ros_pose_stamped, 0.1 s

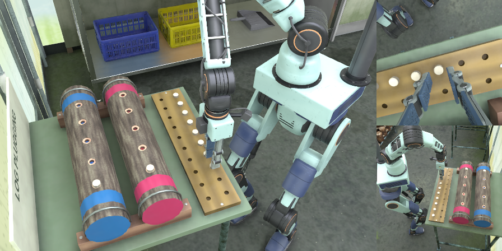R 368 -27 64, 1 0 -100, 40 91 0, 32. Base. Camera 893 420 887, -49 -51 -71, -72 69 0
pose: {position: {x: 0.3676, y: -0.0268, z: 0.0638}, orientation: {x: 0.206, y: 0.978, z: -0.001, w: 0.005}}
gripper: {position: 0.0323}
base: {forward: 0.0000, left: 0.0000, turn_left: 0.000}

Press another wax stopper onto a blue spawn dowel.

pose: {position: {x: 0.3641, y: -0.0261, z: 0.0548}, orientation: {x: 0.206, y: 0.978, z: -0.001, w: 0.003}}
